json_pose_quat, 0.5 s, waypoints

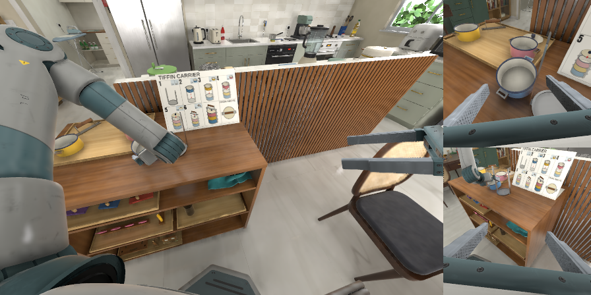R 465 -239 253, 31 78 -54, 88 -46 -16, 128. L 509 422 83, 43 73 -53, 89 -42 16, 126. Base. Camera 135 18 516, 70 16 -69, 23 -97 0
{"right": {"position": [0.465, -0.239, 0.253], "rotation": [0.305, -0.769, -0.422, -0.370], "gripper": 0.128}, "left": {"position": [0.509, 0.422, 0.083], "rotation": [0.198, -0.715, -0.503, -0.443], "gripper": 0.126}, "base": [0.000, 0.000, 0.000]}

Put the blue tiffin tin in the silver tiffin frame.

{"left": {"position": [0.541, 0.477, 0.043], "rotation": [0.196, -0.715, -0.506, -0.440]}, "base": [0.000, 0.000, -0.001]}
